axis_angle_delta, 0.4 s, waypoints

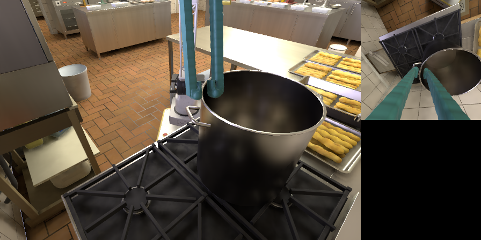R 922 86 339, 41 10 -90, -34 94 -5, 26. Camera 1361 61 589, -78 -7 -63, -8 100 -1

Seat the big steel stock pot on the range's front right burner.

position: 3.1 1.7 -10.8; rotation: -0.33 0.94 -0.04 15.2
